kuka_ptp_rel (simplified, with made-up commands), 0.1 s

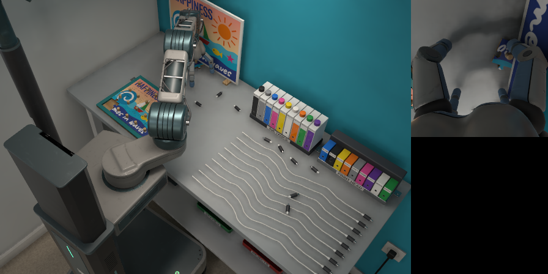R joints 25 -54 58 57 0 64 84, 658 186 27, 0 0 -100, 59 -81 0, 150, tips 0 -84 157, 84 0 157, 0 84 157, -84 0 157. Torso joints 562. Base. Camera -429 -682 1270, 51 37 -77, 60 -80 1

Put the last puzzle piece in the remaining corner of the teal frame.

PTP_REL {A1 0.10, A2 -0.09, A3 -0.02, A4 0.13, A5 0.02, A6 -0.11, A7 -0.03}
GRIP(149.7)
